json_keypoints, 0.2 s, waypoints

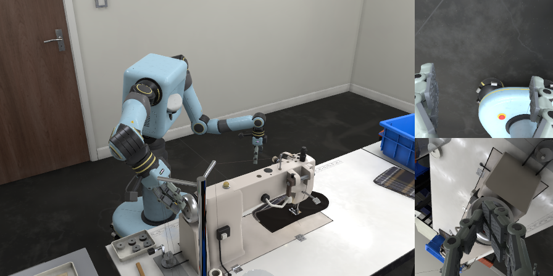R 409 -803 981, 54 11 -84, -82 29 -49, 0. L 500 241 550, 0 0 -100, 0 -100 0, 104. Camera 686 -1602 1616, -22 86 -46, 97 24 -1
{"right": {"points": [344.4, -816.6, 1081.1, 416.9, -806.2, 985.5, 400.5, -800.4, 975.8]}, "left": {"points": [500.8, 241.0, 669.6, 500.5, 179.1, 549.5, 500.5, 303.1, 549.6]}}

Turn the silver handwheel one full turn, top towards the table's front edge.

{"right": {"points": [348.3, -813.3, 1081.2, 421.3, -802.0, 986.1, 404.1, -795.8, 975.9]}, "left": {"points": [501.1, 240.4, 669.4, 500.7, 178.4, 549.4, 500.7, 302.4, 549.4]}}
